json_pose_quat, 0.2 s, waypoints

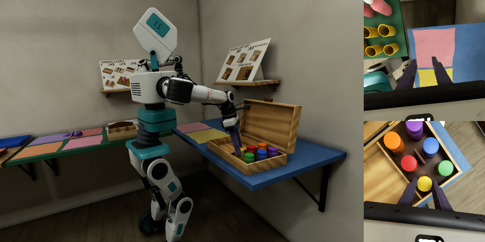R 241 -497 870, 14 -20 -97, -83 -56 0, 41. L 390 269 1107, 0 0 -100, 100 -9 0, 43. Base. Camera -401 -1083 1234, 49 84 -23, 85 -51 -8
{"right": {"position": [0.241, -0.497, 0.870], "rotation": [0.056, 0.876, -0.468, 0.107], "gripper": 0.041}, "left": {"position": [0.390, 0.269, 1.107], "rotation": [0.000, -0.738, -0.675, 0.000], "gripper": 0.043}, "base": [0.000, 0.000, 0.000]}

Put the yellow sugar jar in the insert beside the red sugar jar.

{"right": {"gripper": 0.031}, "left": {"position": [0.390, 0.268, 1.107], "rotation": [-0.001, -0.739, -0.673, -0.001]}}
